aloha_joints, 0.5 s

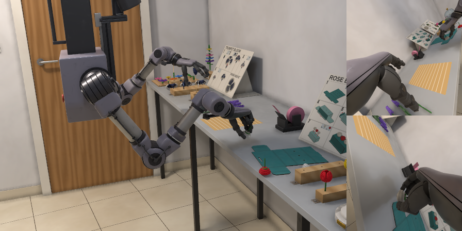R joints 27 -4 111 13 -85 -40, 612 -208 860, 42 -12 -90, 73 63 25, 27, tips 15 22 124, 22 67 125, 5 63 124, -12 41 60, -27 39 54. L joints 30 45 117 74 -75 -8, 560 311 991, 33 -27 -91, -69 58 -42, 96, tips 15 12 123, 26 -105 124, 5 -106 125, -16 -106 122, -40 -102 103. Torso joints 291. Base. Camera -18 -1692 1419, 21 94 -28, 97 -23 -6
[0.522, 0.787, 2.047, 1.286, -1.310, -0.148, 1.00, 0.015, 0.012, 0.123, 0.026, -0.105, 0.124, 0.005, -0.106, 0.125, -0.016, -0.106, 0.122, -0.040, -0.102, 0.103, 0.464, -0.078, 1.943, 0.223, -1.481, -0.703, 0.29, 0.015, 0.022, 0.124, 0.022, 0.067, 0.125, 0.005, 0.063, 0.124, -0.012, 0.041, 0.060, -0.027, 0.039, 0.054, 0.291, 0.000, 0.000, 0.000]

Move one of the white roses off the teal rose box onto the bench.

[0.522, 0.787, 2.046, 1.286, -1.310, -0.148, 1.00, 0.015, 0.012, 0.123, 0.026, -0.105, 0.124, 0.005, -0.106, 0.125, -0.016, -0.106, 0.122, -0.040, -0.102, 0.103, 0.560, -0.137, 1.784, 0.214, -1.458, -0.359, 0.13, 0.015, 0.027, 0.123, 0.022, 0.064, 0.125, 0.005, 0.062, 0.124, -0.011, 0.041, 0.061, -0.027, 0.039, 0.054, 0.291, 0.000, 0.000, 0.000]
